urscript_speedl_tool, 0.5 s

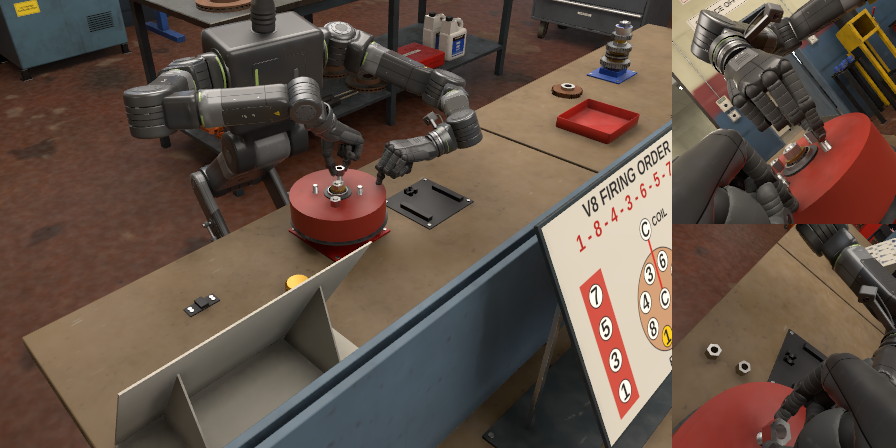R -8 676 1170, -2 100 -3, 77 3 63, 8, tips 16 30 124, 16 61 125, 7 45 63, -10 43 56, -22 42 51. L 85 701 1150, -55 80 -23, 75 60 30, 0, tips 21 -44 81, 17 -48 125, 6 -44 74, -10 -40 66, -22 -39 60. Base. Camera 1639, -1 58 81, 100 3 0

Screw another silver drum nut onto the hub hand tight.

speedl(in_tool([0.001, 0.000, 0.026, 0.00, 0.00, 0.00]), a=5) # right
rq_move(255) # right
set_thumb([0.000, 0.000, 0.000]) # right
set_index([0.000, 0.000, 0.000]) # right
set_middle([0.000, 0.000, 0.000]) # right
set_ring([0.000, 0.000, 0.000]) # right
set_little([0.000, 0.000, 0.000]) # right
speedl(in_tool([0.000, 0.000, 0.000, 0.00, 0.00, 0.00]), a=5) # left
rq_move(255) # left
set_thumb([0.000, 0.000, 0.000]) # left
set_index([0.000, 0.000, 0.000]) # left
set_middle([0.000, 0.000, 0.000]) # left
set_ring([0.000, 0.000, 0.000]) # left
set_little([0.000, 0.000, 0.000]) # left
set_base([0.000, 0.000, 0.000])
